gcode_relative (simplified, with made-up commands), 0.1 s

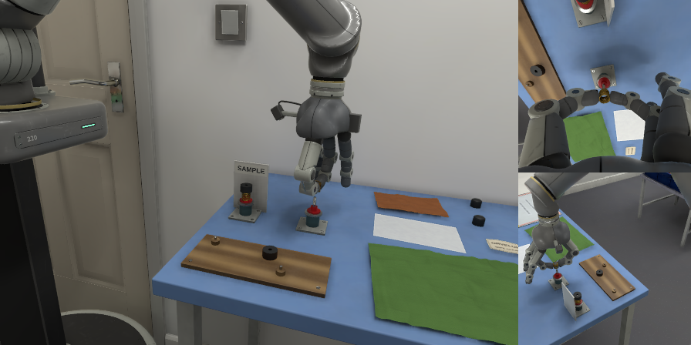R 639 170 81, 0 0 -100, 17 99 0, 14, tips 0 -20 157, 30 95 177, 0 17 160, -30 94 176. Camera 745 -451 326, -32 89 -33, 93 35 4

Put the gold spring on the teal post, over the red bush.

G91 G1 X0.2 Y-0.4 Z-2.6 A0.0 B0.0 C0.0 S0.1
